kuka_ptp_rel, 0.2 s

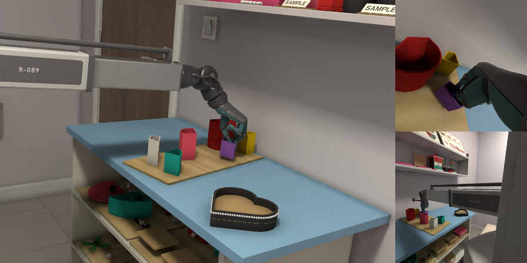R joints -37 86 245 -18 -53 31, 734 474 66, 0 1 -100, 98 21 0, 0, tips 15 42 121, 24 55 121, 6 55 122, -8 28 66, -16 30 57. Torso joints 615. Base. Camera 691 -989 490, -5 96 -27, 99 7 8

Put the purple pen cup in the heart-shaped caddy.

PTP_REL {A1 0.74, A2 0.97, A3 -6.8, A4 1.77, A5 -0.16, A6 -3.29}
GRIP(0.4)
